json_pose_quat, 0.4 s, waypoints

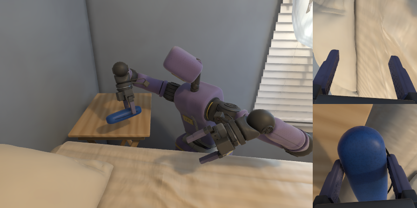R 397 -129 792, -1 31 -95, 12 95 30, 57. L 406 245 828, 65 -55 -53, -33 42 -85, 68. Camera 747 487 1172, -56 -70 -45, -78 63 0
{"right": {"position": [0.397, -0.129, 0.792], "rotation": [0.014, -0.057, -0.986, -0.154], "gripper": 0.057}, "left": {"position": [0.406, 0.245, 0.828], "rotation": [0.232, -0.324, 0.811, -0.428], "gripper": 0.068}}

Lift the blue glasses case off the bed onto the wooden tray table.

{"right": {"position": [0.375, -0.231, 0.770], "rotation": [-0.001, -0.256, -0.966, -0.049], "gripper": 0.049}, "left": {"position": [0.406, 0.244, 0.828]}}
